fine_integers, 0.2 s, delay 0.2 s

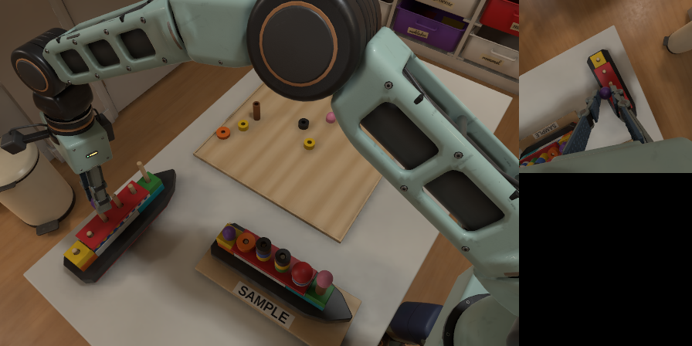R 673 148 180, 3 19 -98, 98 -18 0, 25. Base. Camera 218 230 767, 35 -42 -83, -79 -61 -2
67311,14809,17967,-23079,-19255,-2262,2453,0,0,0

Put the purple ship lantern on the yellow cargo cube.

68273,21251,15582,-20973,-21336,-2091,1172,5,3,0
